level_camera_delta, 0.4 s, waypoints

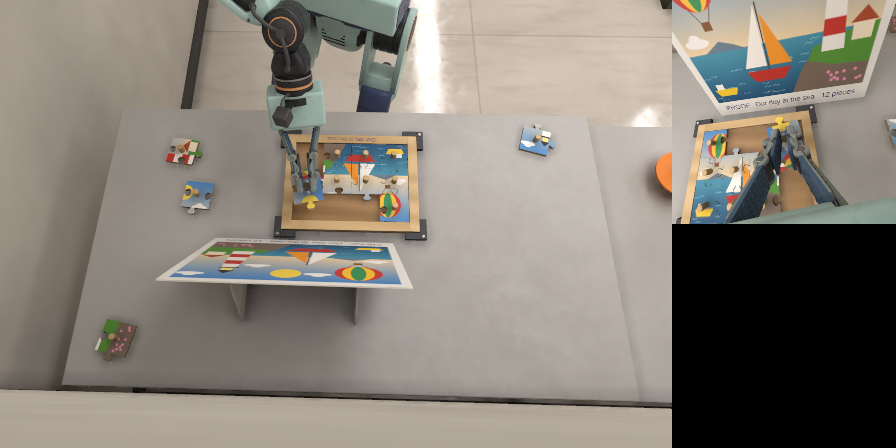R -67 802 389, 6 84 -54, -99 0 -11, 10. Base. Camera 895, -1 94 35, 100 1 0

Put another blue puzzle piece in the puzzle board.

R542499485499560500490 B500500500
